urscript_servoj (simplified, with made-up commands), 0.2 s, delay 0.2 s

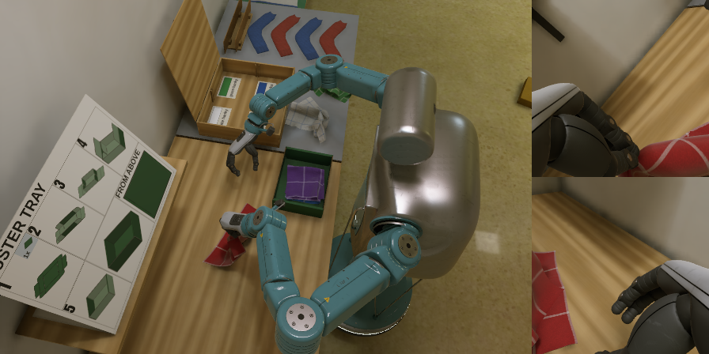R joints 79 35 -75 94 80 -54 39, 531 -39 127, -32 39 -86, 88 46 -12, 45, tips 15 17 124, 21 77 125, 4 77 126. L joints 124 56 -121 129 53 -59 78, 491 206 170, 4 -1 -100, -99 13 -4, 0, tips 16 -42 123, 21 -48 125, 6 -43 123. Torso joints 256. Base. Camera 283 638 1256, 13 -50 -85, -97 -25 0
right: servoj([1.3859, 0.6150, -1.3139, 1.6485, 1.4034, -0.9367, 0.6729])
right: rq_move(136)
right: set_thumb([0.015, 0.017, 0.124])
right: set_index([0.021, 0.077, 0.125])
right: set_middle([0.004, 0.077, 0.126])
left: servoj([2.1567, 0.9739, -2.1068, 2.2533, 0.9337, -1.0377, 1.3674])
left: rq_move(255)
left: set_thumb([0.016, -0.042, 0.123])
left: set_index([0.021, -0.048, 0.125])
left: set_middle([0.006, -0.043, 0.123])
set_torso([0.256])
set_base([0.000, 0.000, 0.0000])

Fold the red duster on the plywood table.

right: servoj([1.3109, 0.6376, -1.3055, 1.7885, 1.1715, -0.8300, 0.9927])
right: rq_move(135)
right: set_index([0.021, 0.076, 0.125])
left: servoj([2.1921, 1.1018, -2.1215, 2.2467, 0.9984, -1.0144, 1.2212])
left: rq_move(254)
left: set_thumb([0.018, -0.068, 0.111])
left: set_index([0.019, -0.029, 0.116])
left: set_middle([0.005, -0.038, 0.120])
